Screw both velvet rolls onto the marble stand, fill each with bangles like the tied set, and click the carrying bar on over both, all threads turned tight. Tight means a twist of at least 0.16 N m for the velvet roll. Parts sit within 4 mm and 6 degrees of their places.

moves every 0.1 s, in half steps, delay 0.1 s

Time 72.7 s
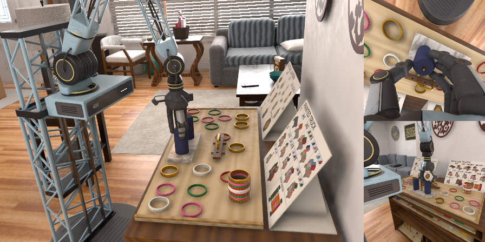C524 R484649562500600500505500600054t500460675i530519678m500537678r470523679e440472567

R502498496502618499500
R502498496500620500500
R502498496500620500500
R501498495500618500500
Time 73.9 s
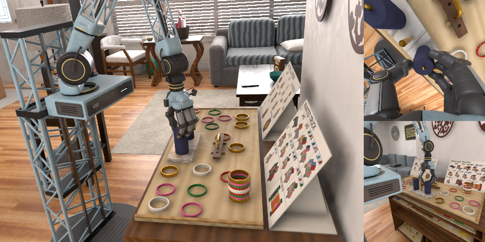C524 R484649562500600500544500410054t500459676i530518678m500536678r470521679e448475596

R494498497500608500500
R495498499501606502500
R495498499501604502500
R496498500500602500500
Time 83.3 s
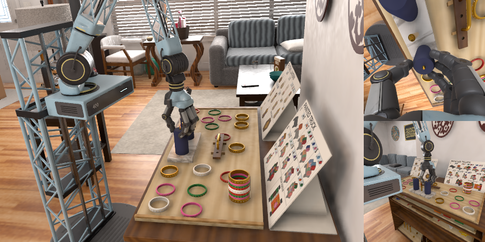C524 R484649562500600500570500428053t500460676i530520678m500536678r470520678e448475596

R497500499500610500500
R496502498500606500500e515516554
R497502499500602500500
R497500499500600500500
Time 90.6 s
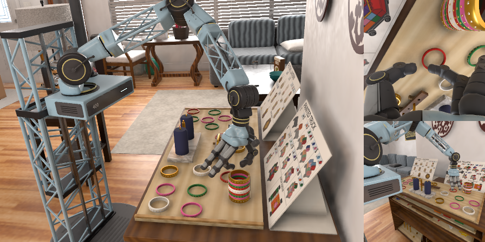C524 R535673518489599495410488458023t500472658i530625657m500518660r470623658e496532600

Rt500505500
Rt500505500
Rt500500499m500499499
Rt500503498i500498502m500494497r500499500
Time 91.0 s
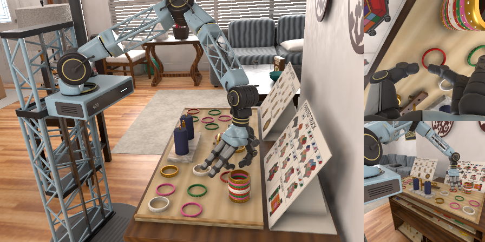C524 R535673518489599495410488458017t500477658i530625657m500518660r470623658e496532600

Rt500502500i500499500m500500499r500501499
Rt500502499m500498499
Rt500502501i500501499m500503502
Ri500505496r500504496
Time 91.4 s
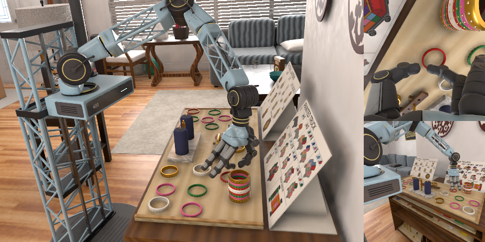C524 R535672518489599495410488458013t500479657i530620661m500516659r470622659e496532600

Ri500505496m500502501
R499504498t500501500
R500516496r500504496
R500526493r500503497
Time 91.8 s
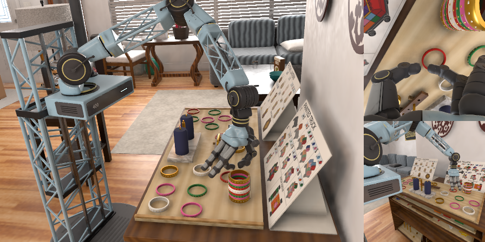C524 R535674518489599495410488458014t500480658i530624658m500517660r470621660e496533600

R500528496
R500524500
R498520501r500503497
R498516501t500503500m500497500r500504496
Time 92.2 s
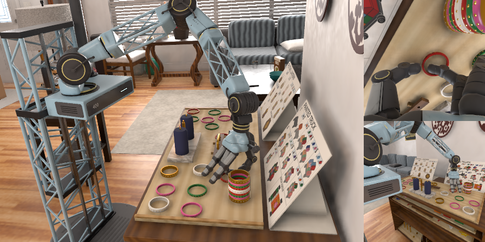C524 R535679517489599495410488458014t500480658i530623658m500517660r470620661e498536598

R499510498t500505500m500495500
hold
Rt500504500m500495500
Rt500503500m500495500
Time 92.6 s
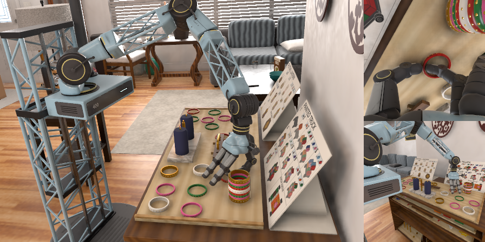C524 R535680518489599495410488458005t500484658i530623658m500513660r470620661e498536598

Rt500503500m500495500
Rt500504500m500495500
Rm500499500
Rt500502499i500500499m500495497r500504496
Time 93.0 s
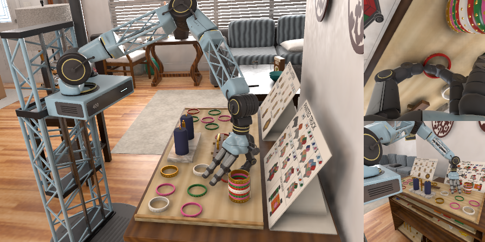C524 R535680517489599495410488458000t500487658i530623658m500509661r470620661e498536598

R497500499i500499501r500502498
R497496499t500502499i500498502m500494497r500501499
R497486499
R497476499t500503498i500499501r500502498
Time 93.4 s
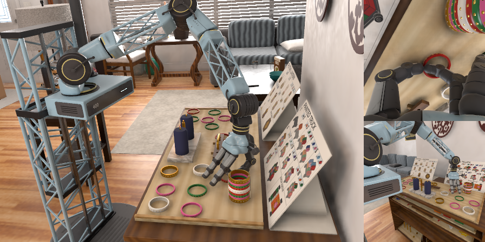C524 R535679517489599495410488458000t500486658i530621661m500508660r470617663e498536598

R491470505t500504498i500498501m500494497r500502499
R474464515i500497502m500494497r500501499
R456462528t500505498i500496503m500493496r500499501
R437468539t500505497i500492506m500492495r500495504e472450540
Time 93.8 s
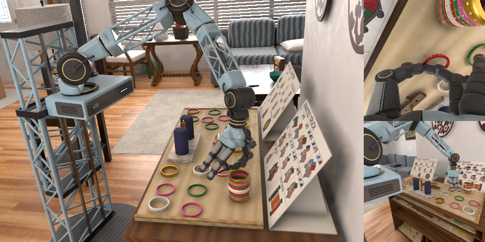C524 R529672520489599495410488458000t500487658i530618663m500507660r470617663e494528601

R428476542m500491495r500492506
R428482542t500506497i500492505
R436488537t500506496i500492505m500489494
R450496529i500492505m500490494r500497502
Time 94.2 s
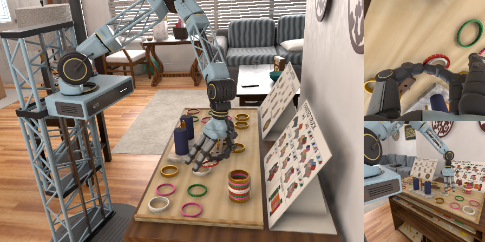C524 R515668529490599495410489458000t500487658i530608670m500507660r470610669e487517608

R465504520i500492505m500489494r500497502
R481510511i500493504r500497502
R491510505i500496502
Rt500507496
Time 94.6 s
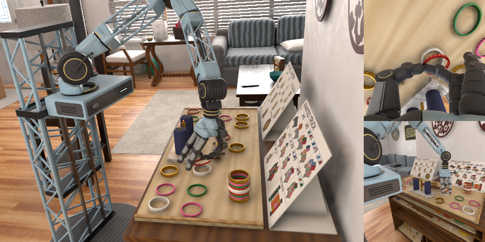C524 R510669532489599495410488458000t500487658i530600674m500507660r470607671e486515609

Ri500498501
R499500498
hold
hold
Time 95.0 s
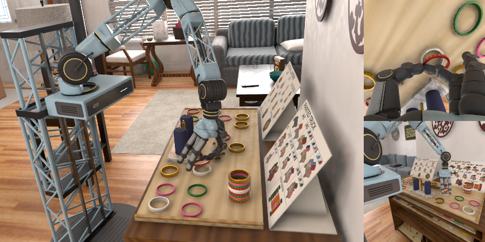C524 R510670532489599495410488458000t500487658i530598675m500507660r470607671e486516609

R503510501
R503522501
R502526499
R502520499
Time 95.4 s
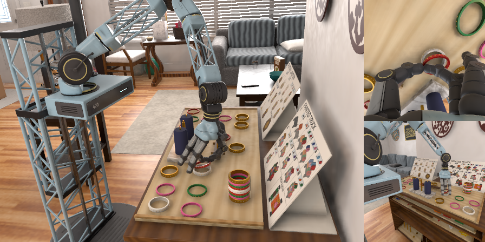C524 R510673532489599495410488458000t500487658i530598675m500507660r470607671e488518608

R500512500
R500508500t500505497i500499500m500492495
R500506500t500502499m500497499
R499504498t500499500i500501500m500501500
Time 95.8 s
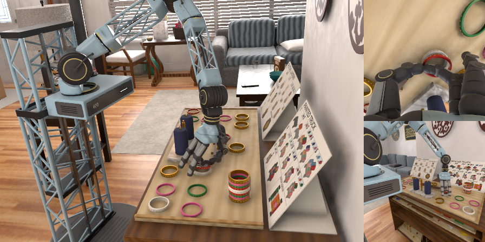C524 R510675532489599495410488458000t500487658i530597676m500507660r470607671e489519607

Ri500504498m500502500r500502499
Rt500496500i500515491m500506500r500510493
Rt500492501i500520487m500509500r500509494
Rt500493500i500519487m500508500
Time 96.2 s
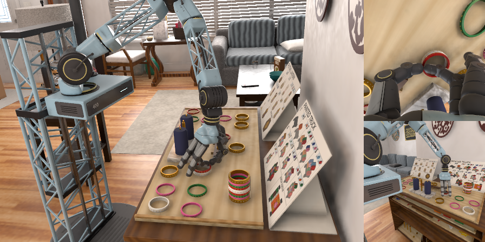C524 R510676532489599495410488458005t500484658i530609669m500512660r470614666e489519607

Rt500496500i500513490r500506495
Rt500500499i500508494r500508494
Ri500505496m500501500r500508493
hold
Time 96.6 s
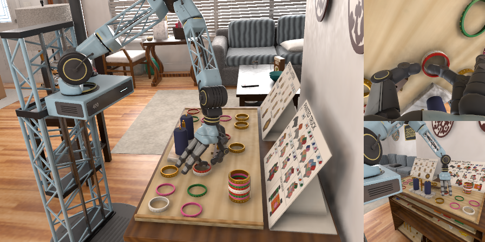C524 R510675532489599495410488458013t500480658i530624657m500517660r470622660e489519607

R500498500i500501499r500503497
R500486500r500504496
R498476497
R493474472500496500500i500502498e495490491
R488482444500492500500i500503497r500505496
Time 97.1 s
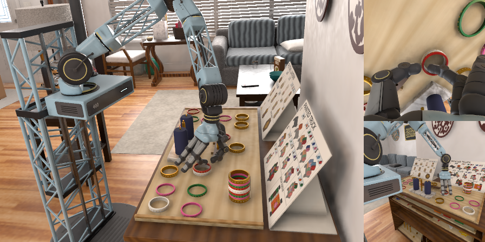C524 R510672532489599495410488457013t500481658i530622659m500517660r470622660e488517607

R483490420500488500500
R479494408500484500500r500503497
R478496411500484500500
R483498420500486500500i500504496
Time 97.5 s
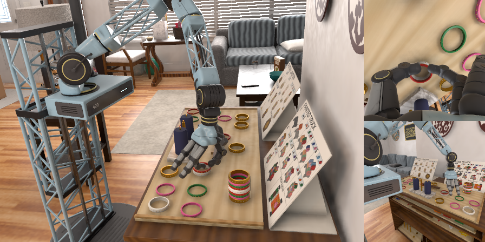C524 R506670514490599494415488449013t500481658i530622659m500517660r470625656e489516592

R486502436498490501500
R488508452498492501500
R493512472
R497512488
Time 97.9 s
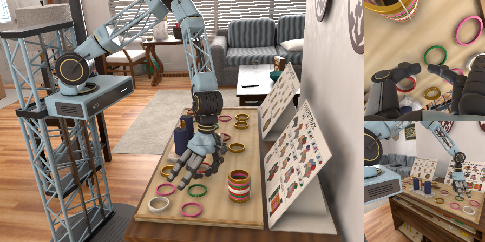C524 R503671502490599493419488443013t500481658i530622659m500517660r470625656e489518583

R500508496
hold
hold
hold
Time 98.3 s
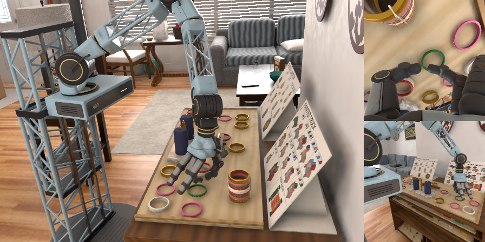C524 R503672501490599493419488443013t500481658i530622659m500517660r470625656e490519582

R498514501e507510500
R497528502e511520496
R498534501
R500528500
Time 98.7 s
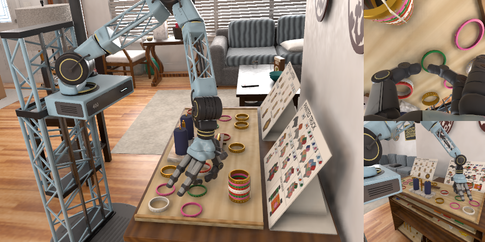C524 R502676501490599493419487443013t500481658i530622659m500517660r470625656e492522582

R500520500
R500514500t500502501i500502498m500498500
R500508500t500505501m500495500
Rt500504501m500495500
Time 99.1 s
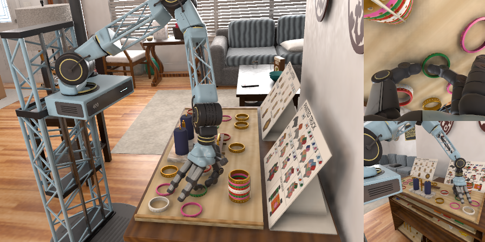C524 R503680501490599493419488443012t500482657i530622660m500516660r470625656e493524580

Rt500504501i500503497m500495500
Rt500504500m500494499
hold
Rt500504500m500496500
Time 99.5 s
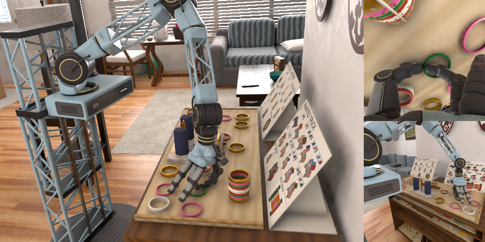C524 R503680501490599493419488443001t500485658i530621661m500510660r470625656e493524580

Rt500499500m500499500r500499501
Rt500501499i500503498m500496498r500497503
Ri500501499m500496497r500494505
R497498499t500503499m500495497
R497490499i500498502m500496498r500496503
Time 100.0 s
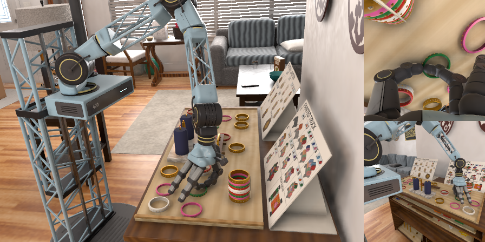C524 R503680501490599493419488443000t500486657i530621660m500508659r470620661e492524580

R498478501i500496503r500496503
R500468504
R505456520t500503499m500496498r500496503
R508450542t500504498i500496503m500495497r500496503
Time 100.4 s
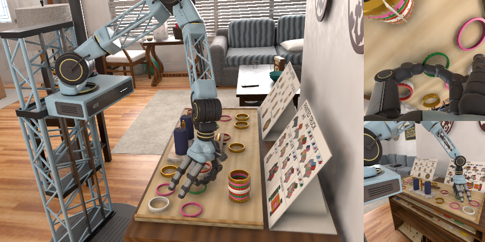C524 R503674503490599493419488443000t500486657i530617663m500507659r470616664e490519584

R515458570i500495504m500494497r500496503
R518474589t500505498i500494504m500493497r500496503e484478579
R521490595t500505497m500492496r500496503e487488577
R517498588t500506497i500497502m500491496r500496502e488492567
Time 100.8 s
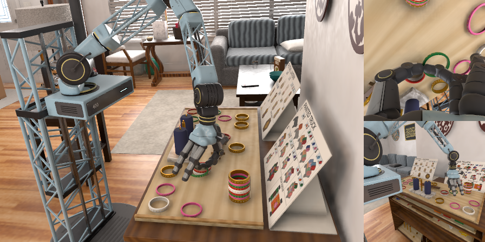C524 R507667520490599493419487443000t500487658i530611667m500507660r470612667e486513599

R514500571t500507496i500497502m500490494r500496502e489496553
R511500554e491498540
R507500535t500508495i500496502m500489493r500497502e494498525
R505500520i500496502m500488493r500497502e498498513
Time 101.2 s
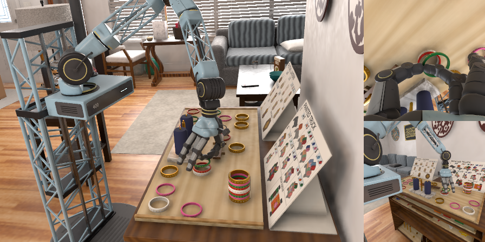C524 R509667532490599492419487443000t500487658i530608669m500507660r470608669e484512608

R502500508502500499500t500509495i500496502m500487493r500497502e500500504
Ri500497502m500487492r500497502
Rt500510494i500497502m500486491r500496502
Rt500511493i500496502m500485490r500496502
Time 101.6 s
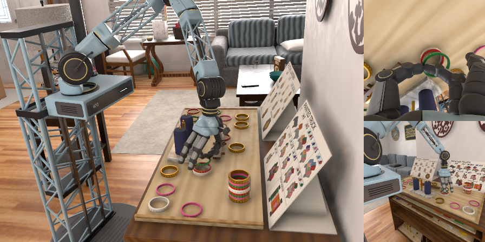C524 R509667533490599493419488443000t500487658i530604672m500507660r470604672e484512609

R500502500
R501512502t500512493i500496502m500483490r500497502
R501522502i500497502m500483489r500496502
R501524502t500512492i500496502m500482488r500496502
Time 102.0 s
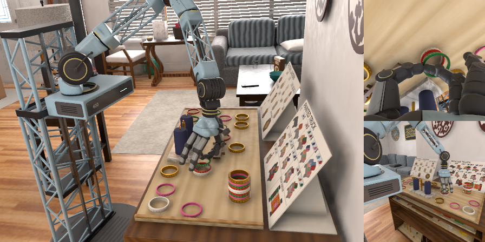C524 R509670533490599493419488443000t500487658i530600674m500507660r470600674e485514608

R501520502
R498514501i500497501r500497501
R497510499t500510494m500486491r500498501
Rt500503498i500501500m500495497r500501500
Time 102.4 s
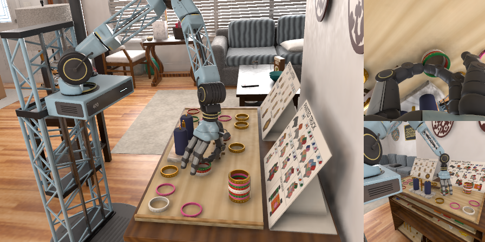C524 R509673533490599493419488443000t500487658i530596675m500507660r470596675e487516607

R500502500t500499500m500501500
hold
Rt500498500
Rt500496500i500513492m500505500r500513493
Rt500493500i500517490m500508500r500516490
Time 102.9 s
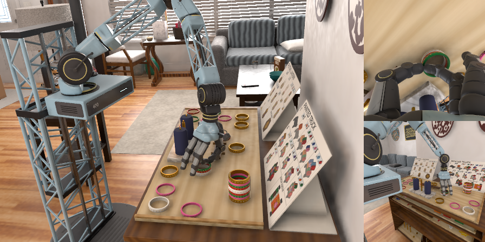C524 R509674533490599493419488443000t500486658i530598675m500508661r470599675e487516607

Ri500516490m500509500r500516490
Rt500497500i500514490r500514490
Ri500511491r500511491
Ri500509493r500508493
